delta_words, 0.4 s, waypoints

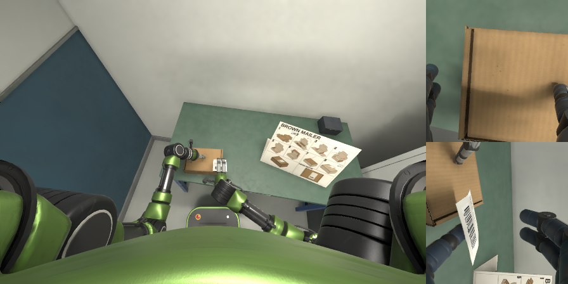R 37 772 269, 0 48 88, 5 -88 48, 58, tips 0 -41 145, 12 34 146, -12 34 146. L -129 885 369, -7 95 31, 99 9 -6, 126, tips 0 76 146, 12 -74 147, -12 -74 147. Base. Head 0 62. Camera 981, 0 88 47, 100 0 0

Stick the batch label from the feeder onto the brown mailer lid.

R right 41 up 32 tipaway 0 open 2t500501501i500502500m500502500 L left 1 down 9 near 21 tipleft 1t500500500i500501500m500500500 B500500500
